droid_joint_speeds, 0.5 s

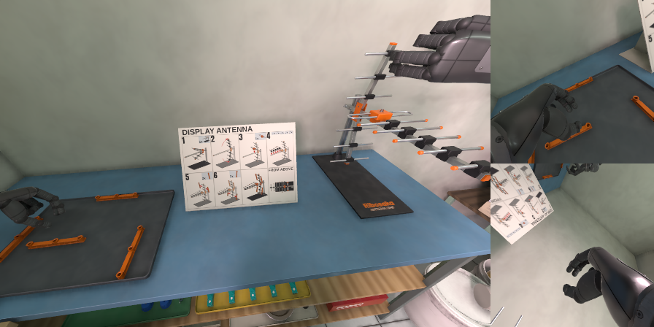R joints 75 35 -3 102 83 -74 -95, 556 -226 479, 97 22 0, -22 97 0, 24, tips 15 28 124, 24 66 125, 6 66 125, -10 40 66, -22 39 59. L joints 73 111 -73 95 118 -45 -4, 366 594 127, 11 -28 -95, -97 -26 -4, 26, tips 15 -27 124, 23 -67 125, 6 -67 125, -10 -40 66, -22 -39 59. Torso joints 214. Base. Head 9 29. Camera 143 15 517, 80 13 -58, 15 -99 -2

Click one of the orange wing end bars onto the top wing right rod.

[0.00, 0.00, 0.00, 0.00, 0.00, 0.00, 0.00, 0.75, 0.000, 0.000, 0.000, 0.000, 0.000, 0.000, 0.000, 0.000, 0.000, 0.000, 0.000, 0.000, 0.000, 0.000, 0.000, 0.02, -0.12, -0.25, -0.50, 0.10, 0.04, -0.52, 0.73, 0.000, 0.000, 0.000, 0.000, 0.000, 0.000, 0.000, 0.000, 0.000, 0.000, 0.000, 0.000, 0.000, 0.000, 0.000, 0.000, 0.000, 0.000, 0.000, 0.00, 0.00]
